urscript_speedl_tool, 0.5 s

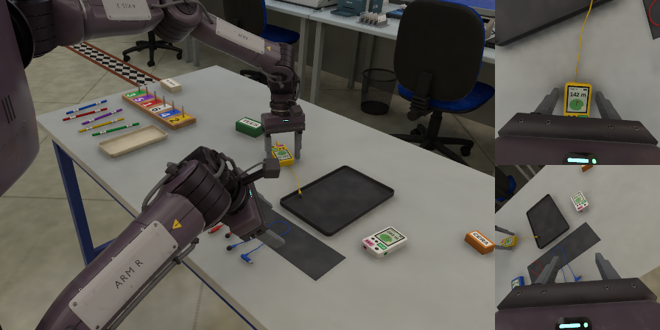R 44 511 619, 54 75 38, 24 29 -93, 69. L 101 616 1037, 4 98 -20, -97 0 -24, 70. Camera 636, 0 53 85, 100 0 0

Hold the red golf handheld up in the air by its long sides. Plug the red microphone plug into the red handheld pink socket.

speedl(in_tool([-0.103, -0.094, -0.024, 0.27, -0.13, -0.72]), a=5) # right
rq_move(96) # right
speedl(in_tool([0.096, 0.046, -0.106, -0.02, 0.23, -0.67]), a=5) # left
rq_move(92) # left
